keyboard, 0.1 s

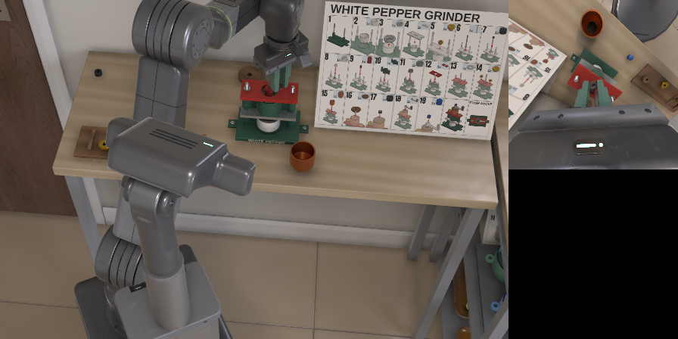R 65 1193 1120, -1 100 0, -82 -1 -57, 14. Base. Camera 1372, 1 80 59, 100 -1 0

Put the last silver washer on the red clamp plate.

> d10 f2 w5 q2 x2
